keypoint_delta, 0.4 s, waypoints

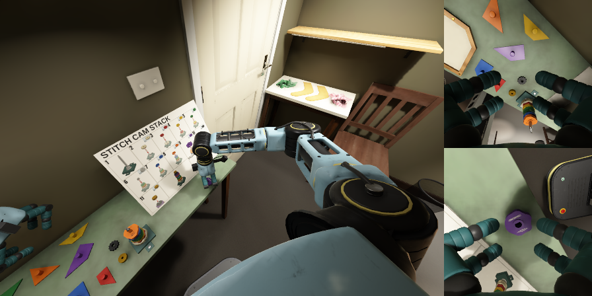R -65 582 348, 0 100 -1, 33 -1 -94, 40, tips 19 -28 112, 19 28 112, -19 28 112, -19 -28 112. L -474 437 85, 0 100 0, 2 0 100, 36, tips 19 26 111, 19 -26 110, -19 -26 110, -19 26 111. Base. Camera 611, 0 74 68, 100 0 0

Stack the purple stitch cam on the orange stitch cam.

R500514499497500506501501497t500500500i500500500m500500500r500500500 L500500500500500495500500504t500500499i500500500m500500500r500500500 B500500500
